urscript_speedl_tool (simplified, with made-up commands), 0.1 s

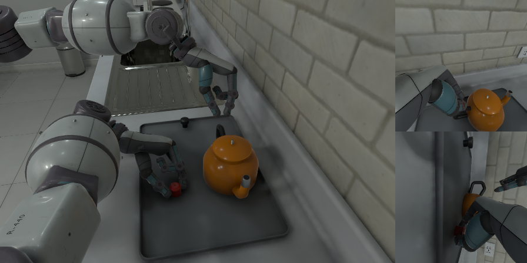R -65 491 413, 47 56 -68, 83 -2 56, 10, tips 22 37 153, 23 80 154, 9 56 78. L 58 367 563, 11 86 -49, -98 1 -19, 0, tips 22 -45 153, 25 -71 155, 9 -55 93. Camera 520, -1 62 79, 100 1 0

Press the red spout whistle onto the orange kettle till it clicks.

right: speedl(in_tool([0.000, 0.000, 0.000, 0.00, 0.00, 0.00]), a=5)
right: rq_move(255)
right: set_thumb([0.000, 0.000, 0.000])
right: set_index([0.000, 0.000, 0.000])
right: set_middle([0.000, 0.000, 0.000])
left: speedl(in_tool([0.000, 0.000, 0.000, 0.00, 0.00, 0.00]), a=5)
left: rq_move(255)
left: set_thumb([0.000, 0.000, 0.000])
left: set_index([0.000, 0.000, 0.000])
left: set_middle([0.000, 0.000, 0.000])
